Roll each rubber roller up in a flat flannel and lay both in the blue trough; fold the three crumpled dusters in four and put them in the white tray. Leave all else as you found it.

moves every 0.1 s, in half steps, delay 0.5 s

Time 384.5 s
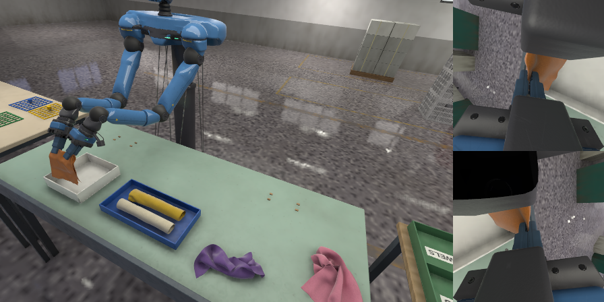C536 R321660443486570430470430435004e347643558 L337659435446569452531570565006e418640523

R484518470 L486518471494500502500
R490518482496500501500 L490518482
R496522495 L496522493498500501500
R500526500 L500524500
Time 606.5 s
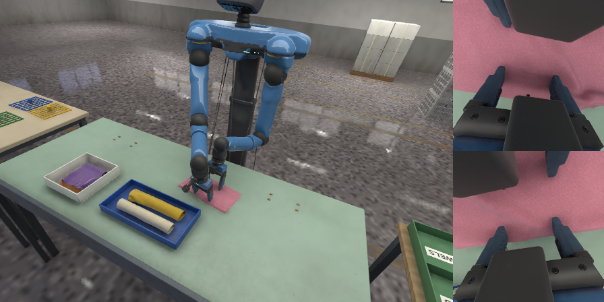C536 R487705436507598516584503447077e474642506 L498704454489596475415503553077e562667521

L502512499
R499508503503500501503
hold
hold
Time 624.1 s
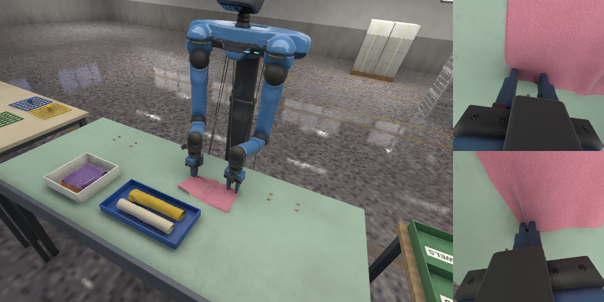C536 R471706473497600495449495414003e468666553 L523706450500600500411500546036e561667518

L495508504
L495508504502500499500
L497508503502500499490
L499508503502500499492
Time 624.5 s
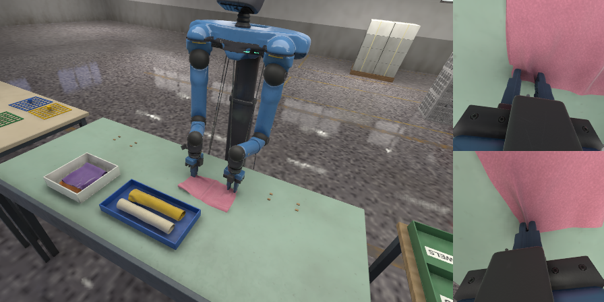C536 R471706473497600495449495414003e468666553 L523706451500600500411500546026e561667518

L498508501502500499495
hold
L501508502
hold
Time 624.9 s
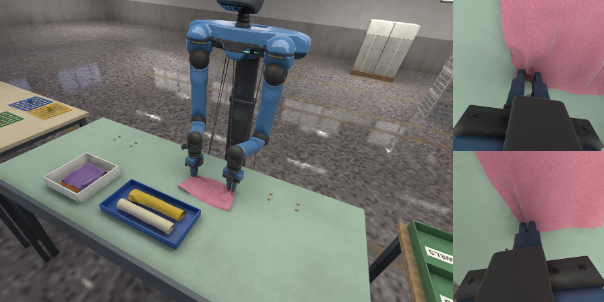C536 R471706473497600495449495414003e468666553 L522706451500600500411500546011e561667518

hold
R498494494498500501500 L498494494500500500500
R495484491496500501500 L494482489498500501500
R494478487497500503500 L491474484495500504500
R493480485497500503500 L491474484493500504500
R493482484495500504500 L493476484493500504500
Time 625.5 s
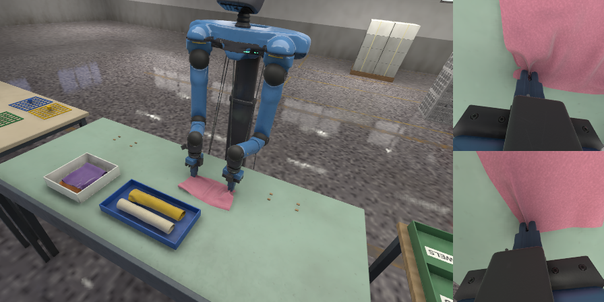C536 R471706473497600495449495414003e468666553 L521706451500600500411500546004e561667518

R491484484495500504500 L493476484491500505500
R493484484495500504500 L490476482489500506500
R492482482493500504500 L489476480489500506500
R489480478491500505500 L489474478487500506500
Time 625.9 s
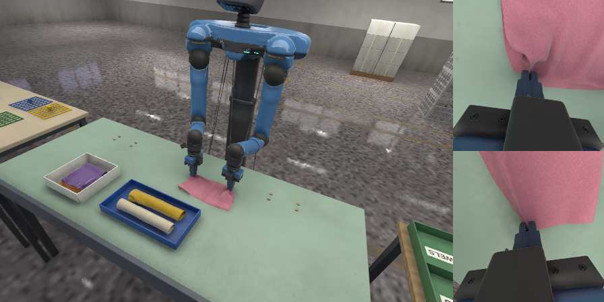C536 R470703471496600493449492414003e468665552 L520702449498600497411500546003e560667516

R488476477491500505500 L488470477487500506500
R488472477489500506500 L488468475485500507500
R488470477487500506500 L487466473486500509500
R486470475488500508500 L487466473486500509500
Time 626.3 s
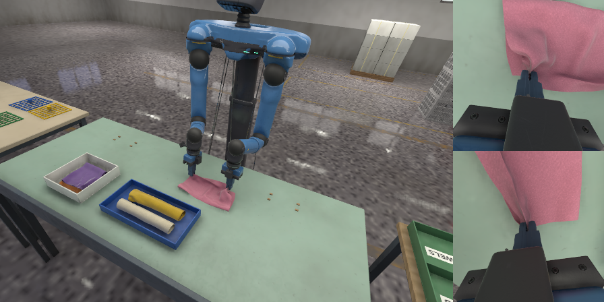C536 R468699467493599489449487415003e468665550 L518697445494599490411500546003e560666515

R485468473488500508500 L487466473484500507500
R487470473488500508500 L487468473485500507500
R487470473488500508500 L486468471488500508500
R485472473489500506500 L486468471488500508500
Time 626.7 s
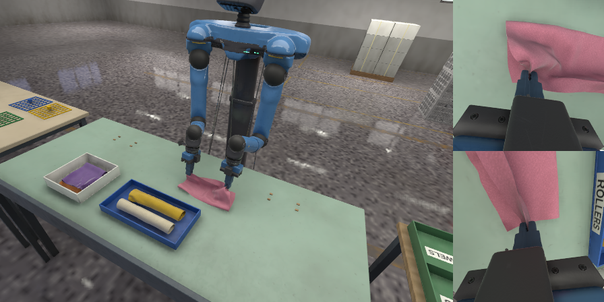C536 R465693462489598482450479416003e468664548 L515690439489597480411500546003e559666514

R484472471489500506500 L486470469489500506500
R484472470489500506500 L485470467489500506500
R484472470491500505500 L483470466489500506500
R484474470491500505500 L483472466491500505500
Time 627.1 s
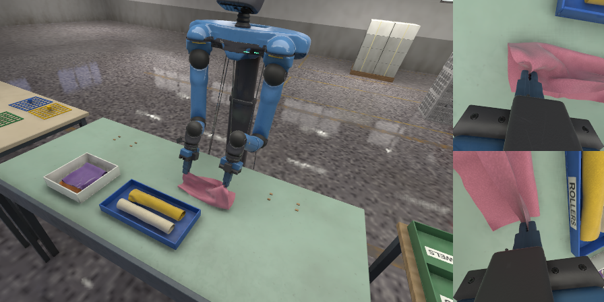C536 R462687456483595473451468419003e468664545 L512682433483594470411499546003e558666512

R486474469492500507500 L483472466491500505500
R486476471492500507500 L484474470493500504500
R488478475491500505500 L487474473492500502500
R487482479 L488478477492500502500
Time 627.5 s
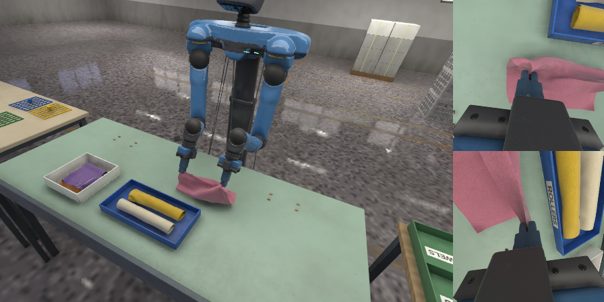C536 R459680450479592465453460421003e468663542 L509676426479590462411499547003e556665508

R491484484494500502500 L490484482495500504500
R495490491 L495492491
hold
L500498500
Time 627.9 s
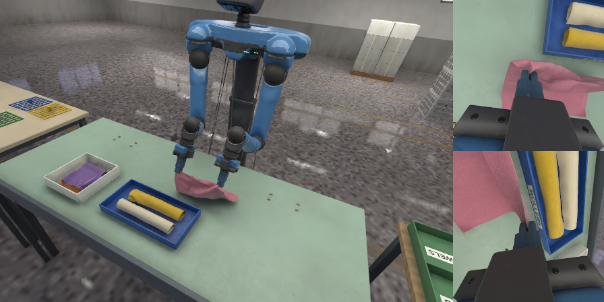C536 R456675443476589460455454424003e468661537 L506670419476587457412499547003e553663502

hold
hold
hold
hold
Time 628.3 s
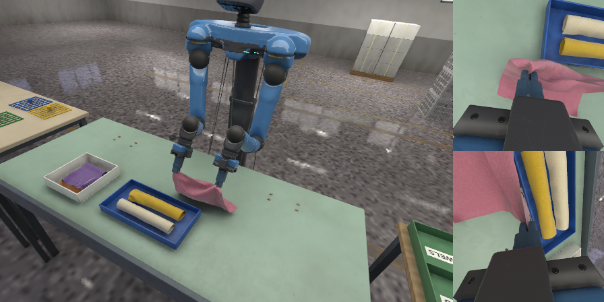C536 R454672440475587457456450426003e467660535 L504667415475585454412499547003e551663499

hold
hold
hold
R502510499506500498500 L502512499507502496500
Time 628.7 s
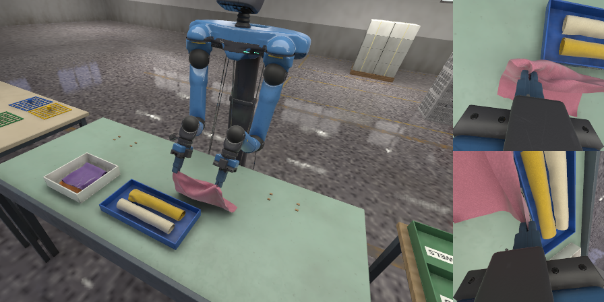C536 R454672440474586457456450426003e467660535 L504667415475585454412499547003e551662499

R506522498509502495500 L505524496513504489500
R508530498510504492500 L506532494517506488500
R510532497512504492500 L506538494521508487500
R510532497512502492500 L507538496523508486500
R508532499512502492500 L509536495521506487500
R508532499512502492500 L508534498519504487500
R508530499513502494500 L506532500518504490500
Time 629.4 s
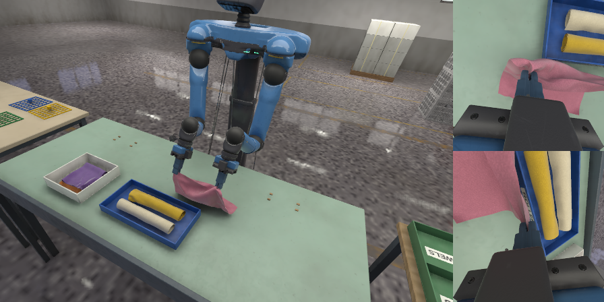C536 R454674440475588459455452425003e467660534 L504669415476587457412499548003e550662497

R509526503511500494500 L510530505516502491500
R511524509510500492500 L511530509514500491500
R513524515512500492500 L513528515510500492500
R515524520512500492500 L515526520510500492500
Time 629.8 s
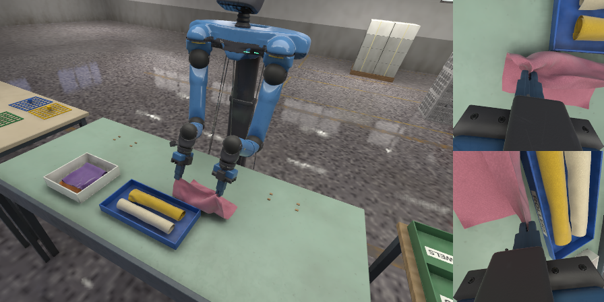C536 R456682439480593469450463422003e467659531 L506678413485596475415500553003e548659491

R514522523510500492500 L516526524511500494500
R513518521508500493500 L516524522509500495500
R513516519507500496500 L513518519506500494500
R511514515507500496500 L509514516505500496500
